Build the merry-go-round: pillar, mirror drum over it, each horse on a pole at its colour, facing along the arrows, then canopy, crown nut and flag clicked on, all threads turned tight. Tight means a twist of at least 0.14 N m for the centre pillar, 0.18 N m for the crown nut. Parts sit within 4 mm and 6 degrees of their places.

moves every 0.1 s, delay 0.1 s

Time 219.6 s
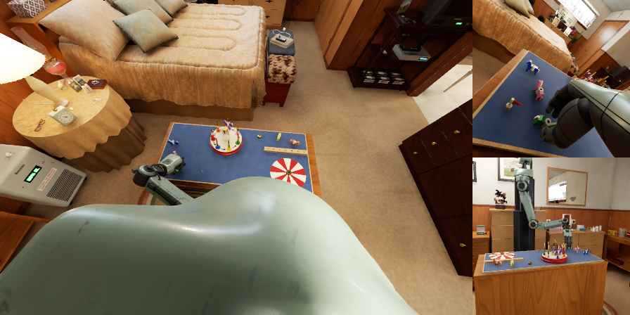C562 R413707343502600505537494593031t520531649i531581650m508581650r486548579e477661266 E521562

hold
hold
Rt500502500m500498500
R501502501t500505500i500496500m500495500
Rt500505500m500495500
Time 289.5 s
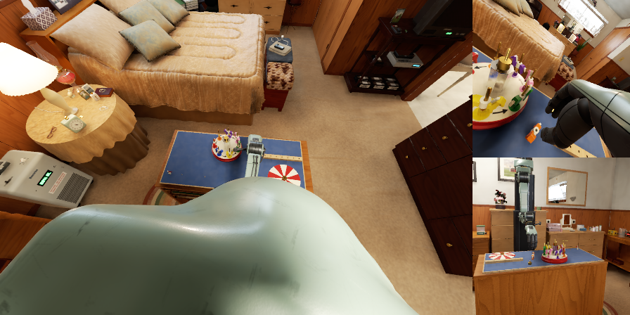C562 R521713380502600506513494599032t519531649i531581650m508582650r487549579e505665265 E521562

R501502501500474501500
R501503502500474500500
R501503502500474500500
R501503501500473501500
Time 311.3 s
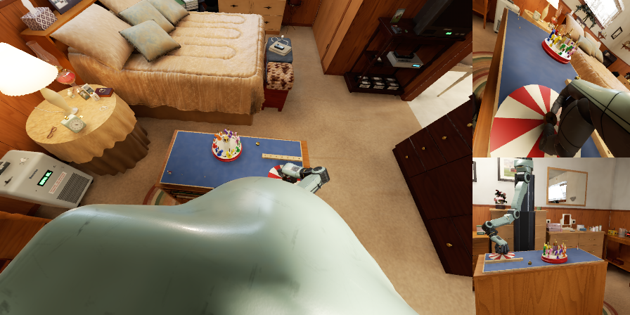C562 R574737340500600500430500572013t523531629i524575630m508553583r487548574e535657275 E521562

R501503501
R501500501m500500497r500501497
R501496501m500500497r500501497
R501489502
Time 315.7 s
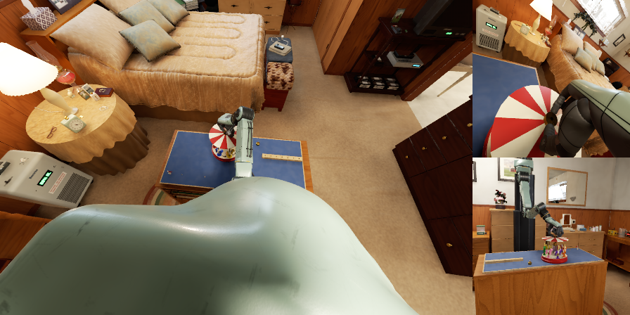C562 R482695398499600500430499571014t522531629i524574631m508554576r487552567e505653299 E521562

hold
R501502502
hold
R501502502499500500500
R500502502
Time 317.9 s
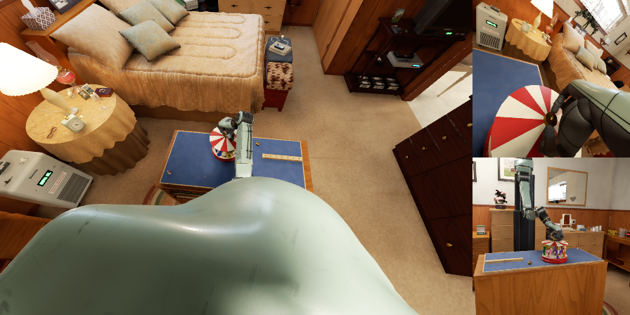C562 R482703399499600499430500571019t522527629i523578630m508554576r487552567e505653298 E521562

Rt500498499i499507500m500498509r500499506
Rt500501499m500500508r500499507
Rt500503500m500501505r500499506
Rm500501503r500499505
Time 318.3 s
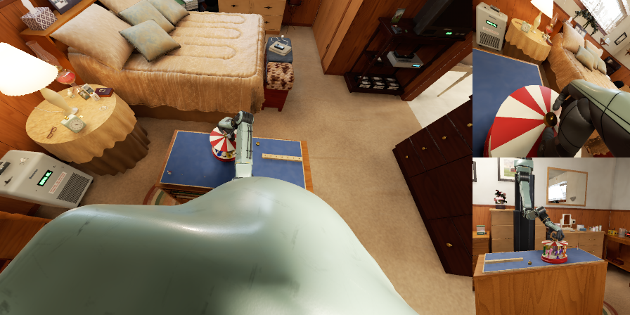C562 R482703399499600499430500571026t522524628i522587630m508552587r487550576e505653298 E521562

Ri500499500m500500502
hold
R500501502m500500501
R500495502
R500488502
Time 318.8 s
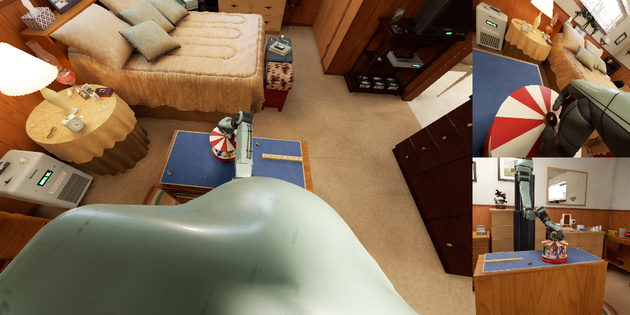C562 R482703398499600499430500571024t522526629i522586630m508552589r487549579e505653298 E521562

R501485502
R501487502
R500493502
hold
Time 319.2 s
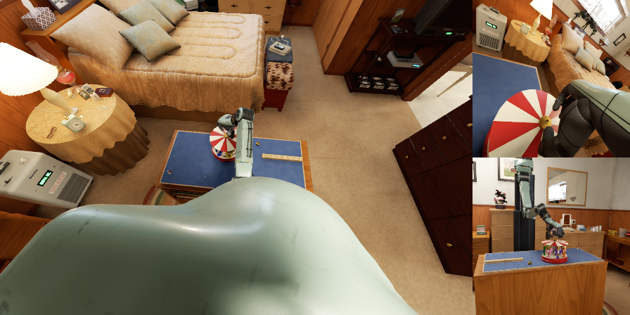C562 R482696399499600500430500571024t522526629i522586630m508552590r487549579e505653299 E521562

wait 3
Ri500501501
Rt501498504i500505507m500500505
Rt501488515i501516517m499502524
Rt500475519i504529517m498526548
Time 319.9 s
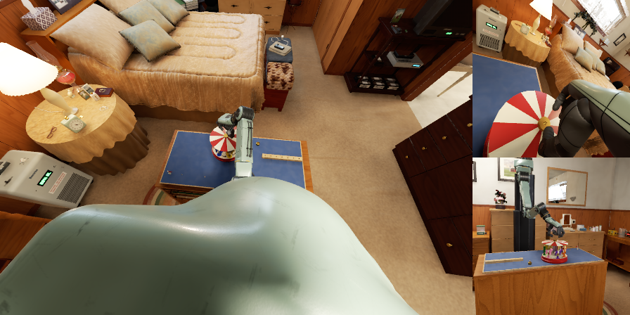C562 R482695399499600499430500571025t522526630i522588633m508552591r487549579e505653299 E521562

Rt500468513i507530509m500564551
Rt499475504i506517503m501561532
Rt497487500i504505501m502543510
Rt497495499i502503500m501519500
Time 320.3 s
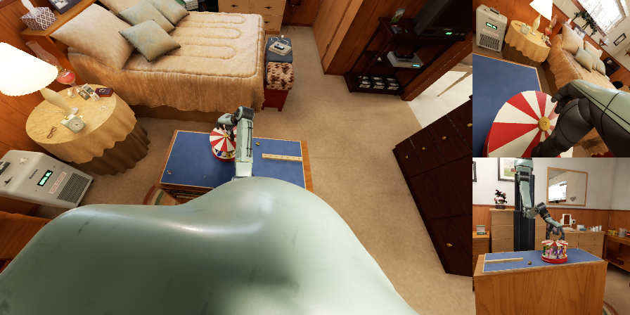C562 R482695399499600499430500571103t522492649i528623649m507606650r487549579e505653299 E521562

Rt498498499
R502502503t499502500i501499500m500498499
R507502506500502500500t500506501i501494501m500492500
R514502511500503500500t500510501i500491500m500489500
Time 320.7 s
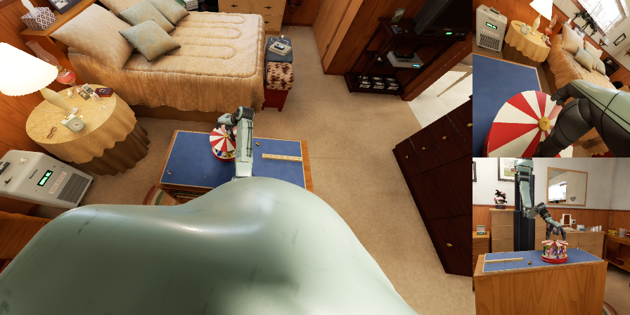C562 R482695399499600499430500571115t519487647i530624649m508624650r487549579e505653299 E521562

R525502517501504501500t500511501i500490500m500489500
R535502522501506501500i500490499m500489500
R543505521501508501500t500506500i500490500m500489500
R547507520502509501500i500490500m500490500
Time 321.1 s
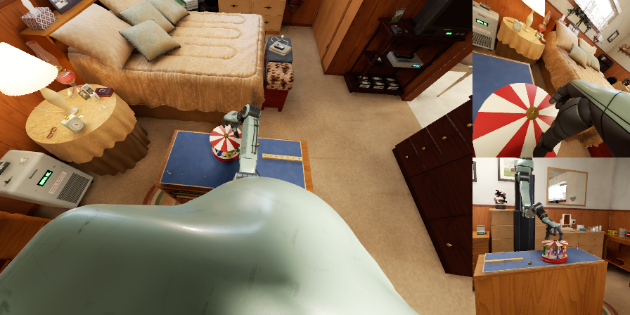C562 R492695405498600500435499576091t519500650i531611650m508609650r487549579e509650303 E521562

R549510515501509500500t500502498i500490500m500490500
R550511511501508500500t500505499i500489500m500489500
R550517506502508500500t500508500i500489500m500489500
R548522502502509500500t500510500i500489500m501490500
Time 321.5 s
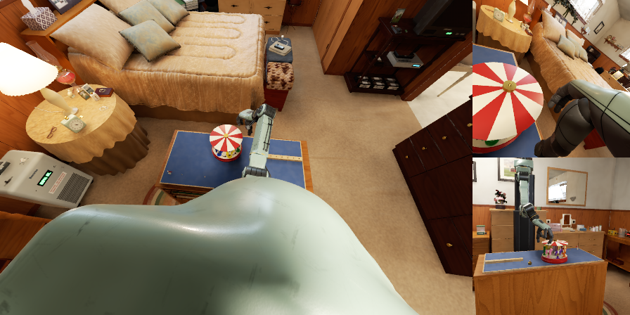C562 R514698411497600502446497584072t520505649i531598650m508596650r487549579e517647307 E521562

R544530497502508500500t500511500i500495500m501496500
R537536495501507500500t500511500i500495500m500497500
R526539496501505500500t500511500
R516538498501503499500t500501500i500499500
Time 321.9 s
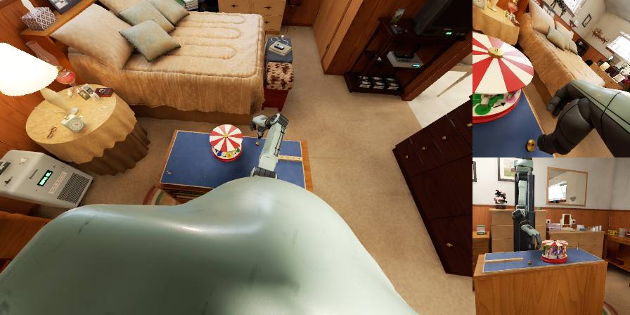C562 R533710409497600505456494590050t520518649i531588650m508587650r487549579e523647305 E521562

R508531500t500503500i500497500m500497500r500500499
R503522502i500499500m500499500r500499500
R501512503t500505500
R501506503500501500500t500503500i500499500
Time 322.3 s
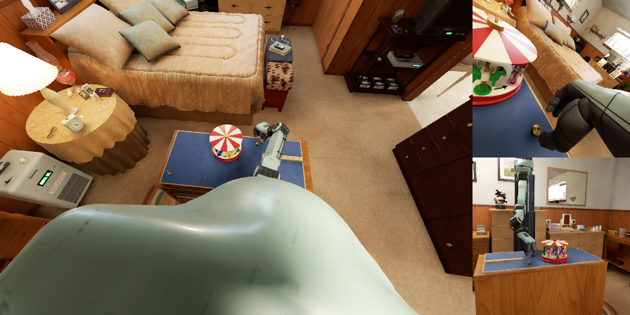C562 R537722408497600505459494591042t520523649i531585650m508584650r487549579e526646306 E521562

R501503503t500506499i500498499m500498499r500500498
Rt499500500i500501500m500501500r500501500
Rt500501500r500500501
Rt500499501
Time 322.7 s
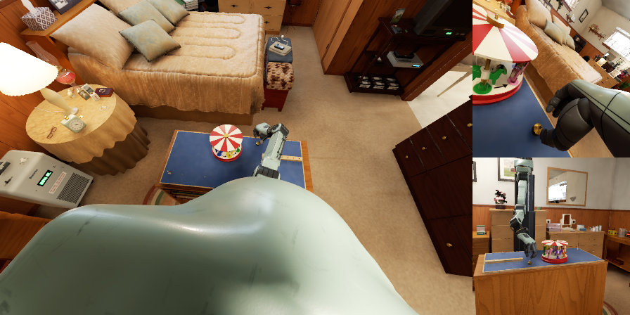C562 R537723408497600506460494591038t519527648i531584650m508584649r487549579e525646306 E521562

hold
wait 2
R501511502
R500520502
R500526503
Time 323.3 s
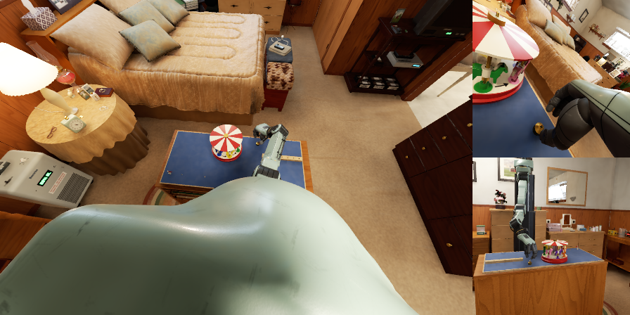C562 R537725407497600505460494591040t519527649i531585650m508585650r487548580e526646306 E521562

R501528504
R502524504
R502517505
hold
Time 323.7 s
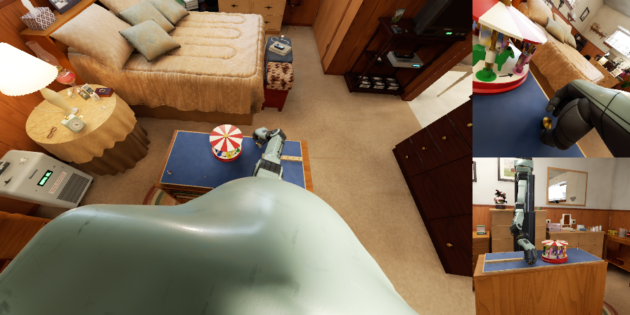C562 R537734407497600505460494591040t519527649i531585650m508585650r487548580e527642310 E521562

R501506505
R501506504t500503499i500499500m500499500
Rt500507499i500495500m500495500
Rt500506500
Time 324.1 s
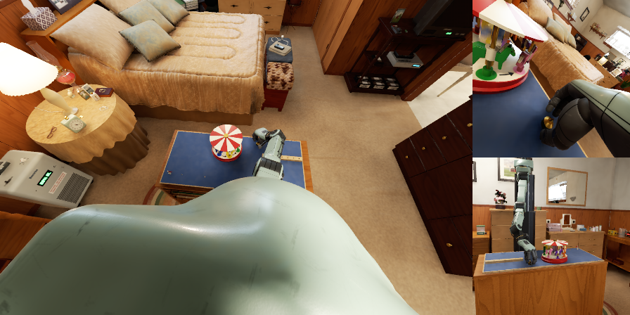C562 R537735407497600505459494591037t520528649i531585650m508585650r487548580e528641312 E521562

Ri500495500m500495500
Rt500503500i500495500m500495500
Rt500499500i500495500m500495500
Ri500495500m500495500
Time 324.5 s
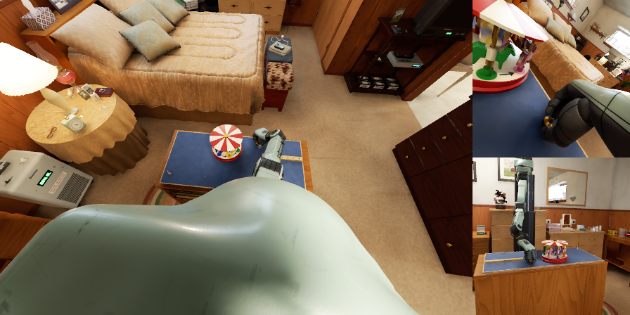C562 R537735407497600506460494591025t520533649i531578650m508578650r487548580e528641312 E521562

Ri500495500m500495500
Ri500495500m500495500
Ri500495500m500495500
Ri500495500m501500500
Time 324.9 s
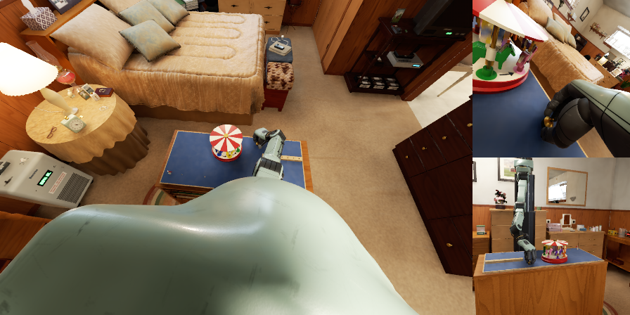C562 R537735407497600506460494591022t519531649i531572650m508572650r487548580e528641312 E521562

Rt500505499i500499499m500499499
Rt501512497i499498498m500497498r500501497
Rt501514497i499497498m499495498r500500496
hold
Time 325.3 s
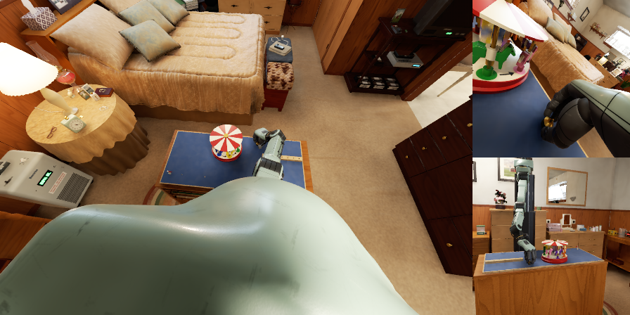C562 R537735407497600505460494591019t519533648i531571650m508572650r487549578e528641311 E521562

Ri499494499r500500497
Rr500500497
Ri499493498m500494498r500500497
Rr500501497
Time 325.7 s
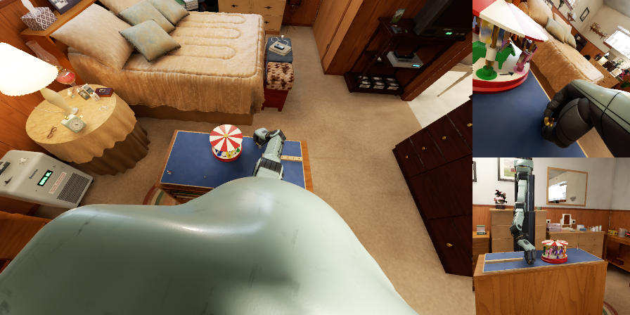C562 R537735407497600506460494591018t520534648i531571650m508572650r487548574e528641312 E521562

R502504505t501511498r500501497
R501498505t501512497r500501497
R501489504500499500500t501513497r500501497
R499476503500498500500
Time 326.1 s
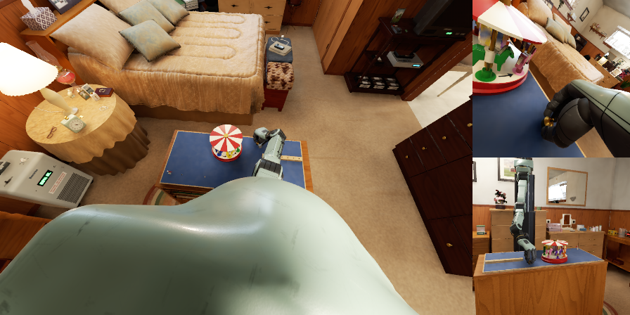C562 R536733407497600506459494591018t519533649i531571650m508571650r487550570e527642311 E521562

R497466503500496500500t501514496m500494497r500501498
R492459505500493500500t501515496i498493497m500493497r500502499
R488456507500490501500
R482457508499485501500
